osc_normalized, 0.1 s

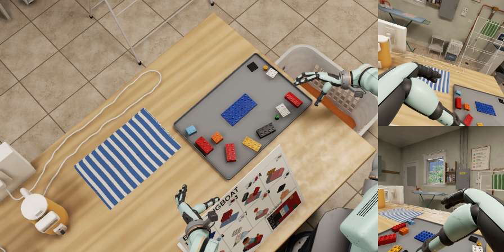R 347 -443 183, 53 67 -51, 83 -32 45, 81, tips 13 -10 103, 18 89 104, 3 90 105. L 546 42 362, -15 -84 -53, -98 5 19, 81, tips 13 10 103, 18 -89 104, 3 -90 105. Base. Camera 355 363 1701, 20 -35 -92, -94 -34 -8

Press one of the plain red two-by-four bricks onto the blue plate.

[0.126, 0.149, -0.054, -0.126, -0.048, 0.169, -1.00, 0.000, 0.000, 0.000, 0.000, 0.000, 0.000, 0.000, 0.000, 0.000, 0.002, -0.002, -0.001, 0.000, 0.000, 0.000, -1.00, 0.000, 0.000, 0.000, 0.000, 0.000, 0.000, 0.000, 0.000, 0.000, 0.000, 0.000, 0.000]
